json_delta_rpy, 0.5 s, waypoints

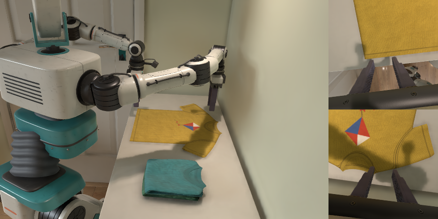R 588 -418 71, 0 0 -100, 90 44 0, 47. L 434 -95 70, 0 0 -100, -88 -47 0, 47. Base. Camera -551 -729 630, 80 39 -45, 46 -89 5

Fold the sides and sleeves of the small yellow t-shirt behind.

{"right": {"position": {"x": 3.4, "y": -4.2, "z": -23.3}, "rotation": {"roll": -0.3, "pitch": -0.3, "yaw": 0.1}, "grip": 0.31}, "left": {"position": {"x": 2.0, "y": -12.0, "z": -23.2}, "rotation": {"roll": -0.2, "pitch": -0.2, "yaw": -1.2}, "grip": 0.31}, "base": {"forward": -0.1, "left": 0.0, "turn_left": 0.0}}
